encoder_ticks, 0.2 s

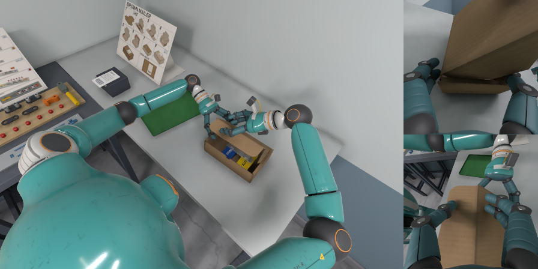R joints 77 44 -43 84 116 -74 48, 489 9 189, -17 78 -60, 98 11 -14, 52, tips 0 -35 145, 12 34 146, -12 34 146. L joints 62 35 -30 62 111 -83 26, 545 57 71, -15 -87 -47, -98 7 19, 114, tips 0 66 145, 12 -65 147, -12 -65 147. Torso joints 476. Base. Camera 58 -219 759, 47 38 -80, 65 -76 2
2919,2545,1555,3005,3370,1203,2599,52,0,-35,145,12,34,146,-12,34,146,2752,2442,1707,2755,3312,1109,2344,114,0,66,145,12,-65,147,-12,-65,147,476,0,0,2048

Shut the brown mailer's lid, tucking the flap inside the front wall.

2878,2588,1552,3139,3248,1306,2567,50,0,-34,145,12,33,146,-12,33,147,2753,2442,1707,2753,3312,1109,2344,114,0,66,145,12,-65,147,-12,-65,147,476,0,0,2048
